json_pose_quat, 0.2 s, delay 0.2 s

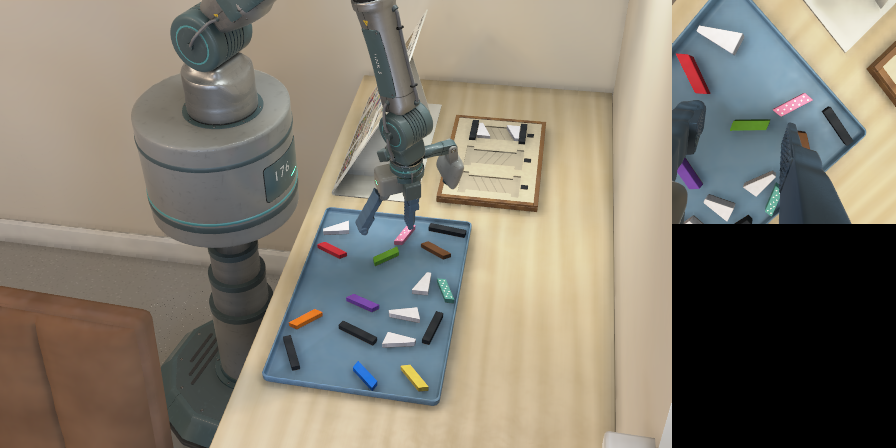R 463 -43 856, -4 10 -99, 78 63 3, 85. Base. Camera 958 -1368 1992, -35 70 -63, 91 41 -5
{"arm": {"position": [0.463, -0.043, 0.856], "rotation": [0.038, -0.428, -0.902, -0.037], "gripper": 0.085}, "base": [0.000, 0.000, 0.000]}

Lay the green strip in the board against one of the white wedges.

{"arm": {"position": [0.460, -0.069, 0.835], "rotation": [-0.015, -0.477, -0.877, -0.051]}}
